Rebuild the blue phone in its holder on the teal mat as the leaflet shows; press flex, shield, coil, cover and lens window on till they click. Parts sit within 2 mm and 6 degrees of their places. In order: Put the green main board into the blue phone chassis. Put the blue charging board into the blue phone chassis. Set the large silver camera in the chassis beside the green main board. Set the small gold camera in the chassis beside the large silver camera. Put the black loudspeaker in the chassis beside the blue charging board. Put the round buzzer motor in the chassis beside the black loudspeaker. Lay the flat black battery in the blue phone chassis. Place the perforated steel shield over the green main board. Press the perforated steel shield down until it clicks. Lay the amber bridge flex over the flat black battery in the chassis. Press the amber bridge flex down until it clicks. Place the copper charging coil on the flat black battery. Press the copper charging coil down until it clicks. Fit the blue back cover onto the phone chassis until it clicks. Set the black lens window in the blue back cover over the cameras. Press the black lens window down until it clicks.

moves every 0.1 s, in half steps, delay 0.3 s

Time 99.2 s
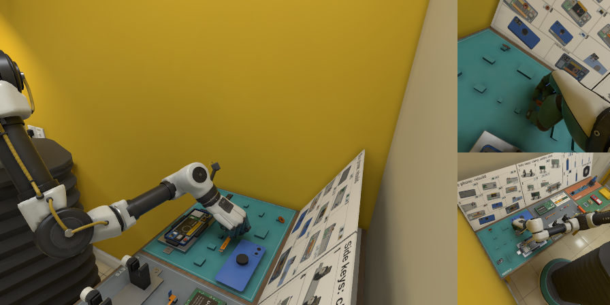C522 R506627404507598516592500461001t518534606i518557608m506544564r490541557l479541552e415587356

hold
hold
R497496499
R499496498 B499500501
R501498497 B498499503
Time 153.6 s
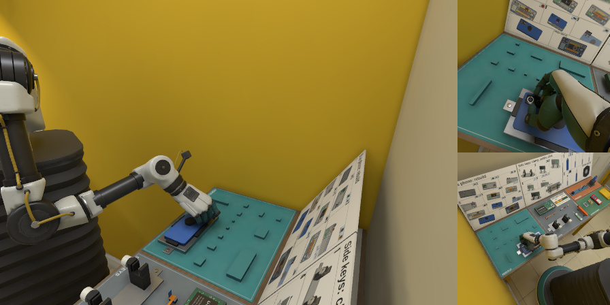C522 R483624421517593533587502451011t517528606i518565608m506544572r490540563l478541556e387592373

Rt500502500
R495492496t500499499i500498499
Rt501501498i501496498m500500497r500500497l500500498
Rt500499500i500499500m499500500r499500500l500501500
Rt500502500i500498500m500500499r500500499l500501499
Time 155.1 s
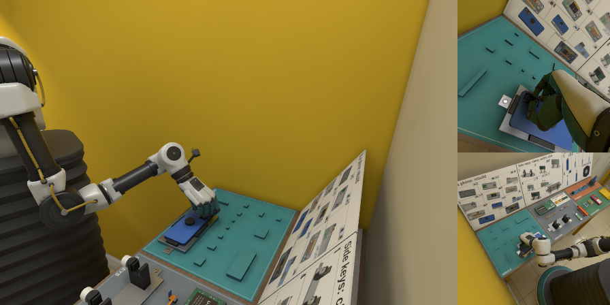C522 R482623420501600502587500451003t518534606i518560608m506543574r490540566l479539560e392594389

R497516499
R498518501i499501501
R498520501
Rt500499502i499501502
R496512501t501501501i500500501r500500499
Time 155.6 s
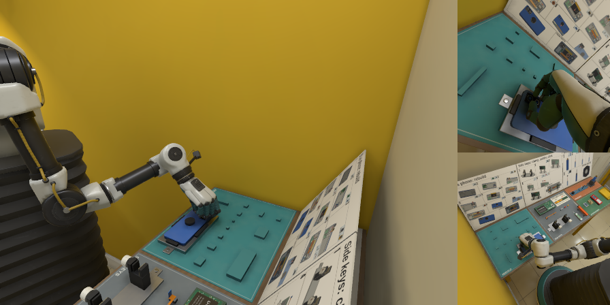C522 R483625420501600500587499451002t518534605i519560606m506543574r490540566l479539560e393594392

R496504501t500503500i500498500m500500497r500500497l500500498
R497496499l501500497
R497488499m500500497r500500497
R495478496t500502500i500499500m500500497r500500497l501501497
R490470490t500497502i499502502m500500502r500500502l500500502
R489472488r500500502
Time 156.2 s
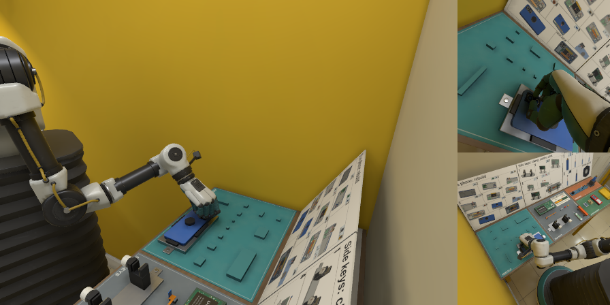C522 R482624420500600500587500451000t517536605i519558606m506543571r490540563l479539557e393594392

Rt500497501l500500503
R496492498i500501500m500500502r500500502
Rl500500501
hold
R498494501500498500500t500494500i499506500
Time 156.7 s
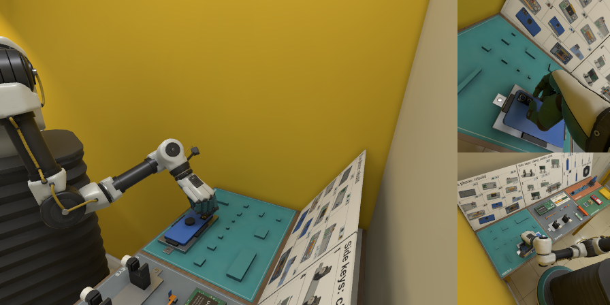C522 R481620418501600500587500451002t517534607i518560608m506543573r490540564l479539559e393594389

R495474503499492498500t499484501i498517500
R491452504497484495500t497481509i497525513
R484436508493472486500t498480516i498520517
R478432510490460475500t499484515
R472436512488454465500i500504504
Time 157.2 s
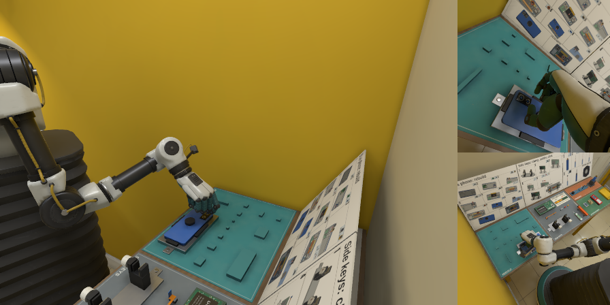C522 R481616418502600499589498455026t516520610i516577613m506543574r490540566l479539560e393594389

R471442510490454456500t500497502
R472452509492456450500t500499500
R475458505495458446500
R476466504498462443500
R479468505502466443500
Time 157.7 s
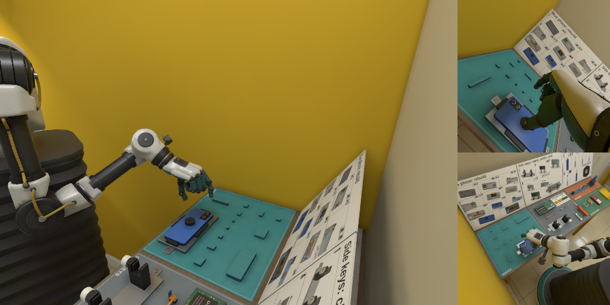C522 R476601420532595497594468489047t515504624i515590625m506543574r490540566l479539560e377595382

R480476506506470448500
R483482507507472454500
R486488507506476459500
R490492507508480466500
R493494507506484474500
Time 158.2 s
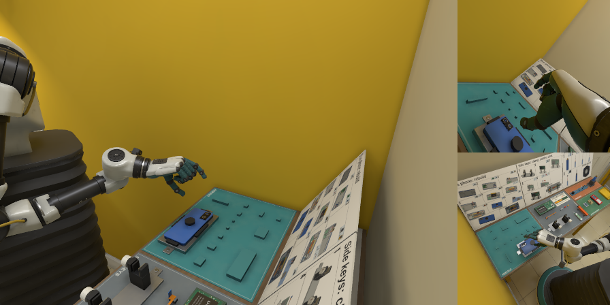C522 R472593420569572510571430511048t515503624i515590625m506543574r490540566l479539560e365586358

R496496505504490485500
hold
hold
hold
hold
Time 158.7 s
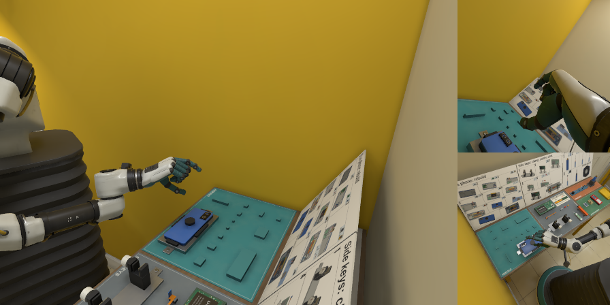C522 R471592421579557521555418515048t515503624i515590625m506543574r490540566l479539560e372579345

hold
R502498503
hold
hold
hold
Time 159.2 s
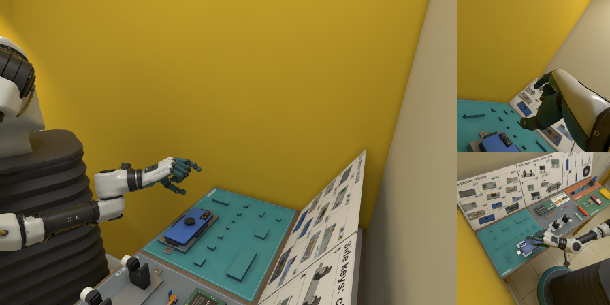C522 R471592421579557521555418515048t515503624i515590625m506543574r490540566l479539560e372579345

hold
hold
hold
hold
hold
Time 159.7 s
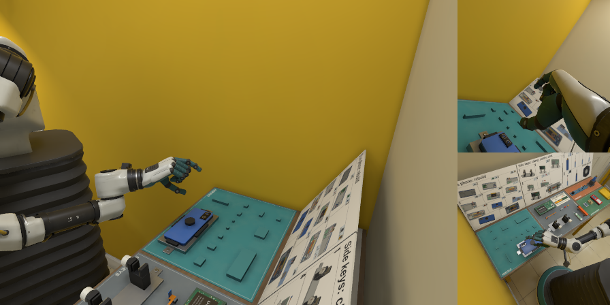C522 R471592421579557521555418515048t515503624i515590625m506543574r490540566l479539560e372579345

done
